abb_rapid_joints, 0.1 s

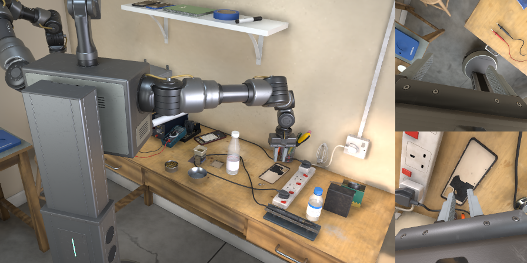R joints 88 60 -123 62 -58 15 79, 484 -635 74, 0 0 -100, -30 95 0, 25. L joints -40 136 29 110 -59 25 145, 479 413 320, 0 0 -100, 0 -100 0, 110. Torso joints 769. Base. Camera -930 -604 950, 85 21 -48, 25 -97 3
T_ROB_R: MoveAbsJ [88.0,60.3,-123.2,62.0,-57.8,14.6,78.8], vmax, fine, tool0;
T_ROB_R: g_MoveTo 25.4;
T_ROB_L: MoveAbsJ [-39.7,136.4,29.1,110.0,-58.5,24.9,144.5], vmax, fine, tool0;
T_ROB_L: g_MoveTo 110.0;
Set_torso [768.6];
Set_base [0.0,0.0,0.0];

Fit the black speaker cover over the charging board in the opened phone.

T_ROB_R: MoveAbsJ [85.1,58.9,-122.8,57.1,-56.4,17.1,79.7], vmax, fine, tool0;
T_ROB_L: MoveAbsJ [-39.7,136.4,29.1,110.1,-58.5,24.9,144.5], vmax, fine, tool0;
